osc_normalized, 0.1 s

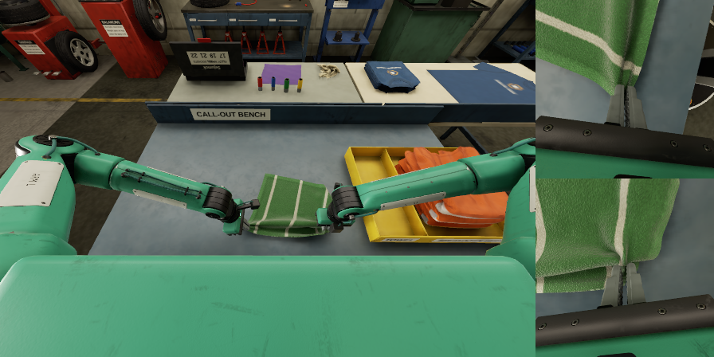R 346 -217 847, 0 0 -100, -1 -100 0, 7. L 351 81 841, -1 -30 -95, -100 5 -1, 3. Base. Head 0 56. Camera 126 0 1498, 56 0 -83, 0 -100 0

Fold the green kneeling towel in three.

[0.000, 0.000, 0.000, 0.000, 0.000, 0.000, 0.28, 0.000, 0.000, 0.000, 0.000, 0.000, 0.000, 1.00, 0.000, 0.000, 0.000, 0.000, 0.000]
